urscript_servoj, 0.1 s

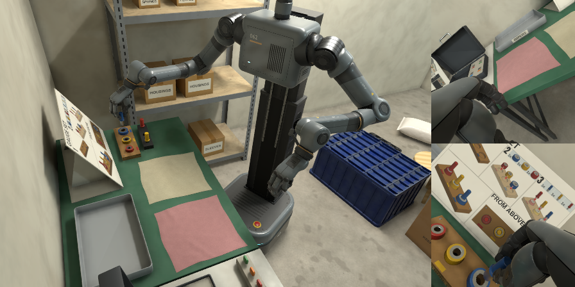R joints -5 36 8 104 27 -62 16, 528 -480 116, 6 -1 -100, 97 -23 6, 8, tips 16 35 124, 25 60 125, 6 57 124, -14 43 56. L joints -19 50 -7 131 32 -60 20, 449 309 130, 1 0 -100, -98 21 -1, 56, tips 17 -11 124, 27 -82 125, 6 -83 125, -13 -40 67. Torso joints 741. Base. Camera 1216 589 915, -63 -47 -62, -63 77 5
servoj([-0.0855, 0.6205, 0.1390, 1.8195, 0.4683, -1.0883, 0.2722]) # right
rq_move(234) # right
set_thumb([0.016, 0.035, 0.124]) # right
set_index([0.025, 0.060, 0.125]) # right
set_middle([0.006, 0.057, 0.124]) # right
set_ring([-0.014, 0.043, 0.056]) # right
servoj([-0.3308, 0.8766, -0.1219, 2.2877, 0.5631, -1.0425, 0.3448]) # left
rq_move(107) # left
set_thumb([0.017, -0.011, 0.124]) # left
set_index([0.027, -0.082, 0.125]) # left
set_middle([0.006, -0.083, 0.125]) # left
set_ring([-0.013, -0.040, 0.067]) # left
set_torso([0.741])
set_base([0.000, 0.000, 0.0000])

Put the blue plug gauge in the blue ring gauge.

servoj([-0.0870, 0.6090, 0.1286, 1.7923, 0.4538, -1.0530, 0.2665]) # right
rq_move(255) # right
set_thumb([0.019, 0.054, 0.118]) # right
set_index([0.024, 0.048, 0.120]) # right
set_middle([0.006, 0.051, 0.122]) # right
set_ring([-0.013, 0.042, 0.057]) # right
set_thumb([0.017, -0.010, 0.124]) # left
set_index([0.027, -0.083, 0.125]) # left
set_base([0.000, 0.000, 0.0005])
